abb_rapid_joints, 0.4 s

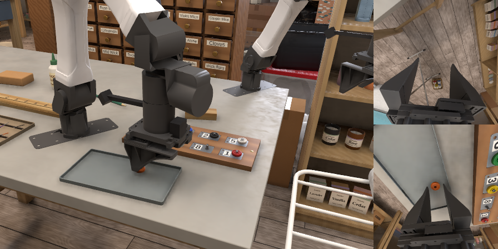R joints 15 6 122 53 90 -14, 287 -248 22, -1 0 -100, -48 88 1, 34. L joints 2 27 73 83 92 -2, 398 296 117, -4 3 -100, 8 100 3, 75. Camera 782 -509 388, -71 54 -45, 59 81 4
T_ROB_R: MoveAbsJ [15.1,5.6,121.8,52.9,89.7,-13.6], vmax, fine, tool0;
T_ROB_R: g_MoveTo 33.9;
T_ROB_L: MoveAbsJ [2.0,26.9,72.5,82.8,91.8,-2.4], vmax, fine, tool0;
T_ROB_L: g_MoveTo 75.0;

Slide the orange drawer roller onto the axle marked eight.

T_ROB_R: MoveAbsJ [15.1,6.2,122.7,51.4,89.7,-14.6], vmax, fine, tool0;
